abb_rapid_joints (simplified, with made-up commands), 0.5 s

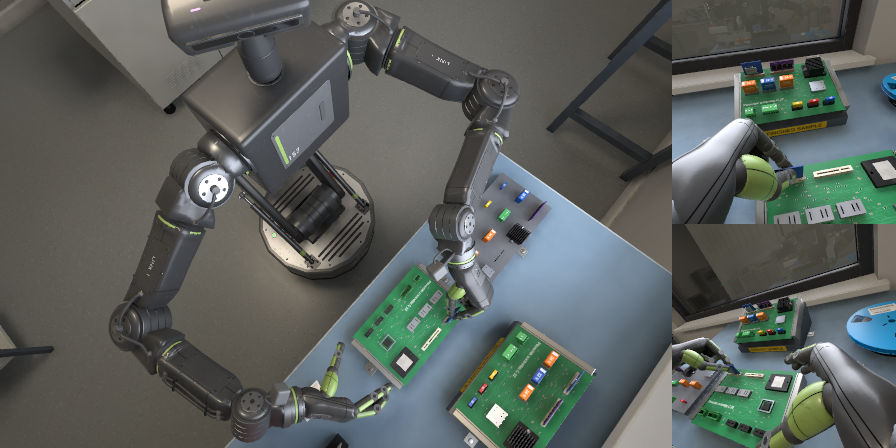R joints 27 68 -20 98 115 -49 21, 496 -282 104, -2 85 -53, 100 3 1, 96, tips 15 -12 123, 21 106 124, 4 106 125, -13 107 122, -28 104 102. L joints 81 18 -83 93 -137 64 -80, 571 -72 68, 11 -50 -86, -99 -14 -5, 0, tips 17 -43 124, 16 -53 126, 6 -45 62, -10 -43 56, -22 -42 51. Torso joints 338. Base. Camera 433 -226 842, -23 17 -96, 74 67 -6
T_ROB_R: MoveAbsJ [26.8,68.4,-19.6,97.9,115.4,-49.3,21.2], v10, fine, tool0;
T_ROB_R: g_MoveTo 96.0;
T_ROB_R: Set_thumb [14.9,-12.0,123.1];
T_ROB_R: Set_index [21.1,105.6,124.2];
T_ROB_R: Set_middle [4.0,106.3,125.3];
T_ROB_R: Set_ring [-12.5,106.7,121.6];
T_ROB_R: Set_little [-28.1,104.4,102.2];
T_ROB_L: MoveAbsJ [81.3,18.4,-83.0,92.9,-137.4,63.5,-80.3], v10, fine, tool0;
T_ROB_L: g_MoveTo 0.0;
T_ROB_L: Set_thumb [16.7,-42.8,123.5];
T_ROB_L: Set_index [16.3,-53.2,125.7];
T_ROB_L: Set_middle [6.1,-45.0,62.5];
T_ROB_L: Set_ring [-9.7,-43.5,55.5];
T_ROB_L: Set_little [-22.1,-41.9,50.8];
Set_torso [337.9];
Set_base [0.0,0.0,0.0];

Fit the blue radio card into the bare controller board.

T_ROB_R: MoveAbsJ [26.7,68.6,-19.5,98.1,115.5,-49.2,21.3], v10, fine, tool0;
T_ROB_L: MoveAbsJ [82.1,17.9,-82.9,92.2,-135.9,64.4,-81.1], v10, fine, tool0;
T_ROB_L: Set_thumb [17.1,-52.0,120.1];
T_ROB_L: Set_index [18.4,-43.0,121.6];
T_ROB_L: Set_middle [6.1,-45.0,62.4];
T_ROB_L: Set_ring [-9.8,-43.7,55.3];
T_ROB_L: Set_little [-21.4,-41.2,50.6];
Set_base [-0.2,0.0,0.0];
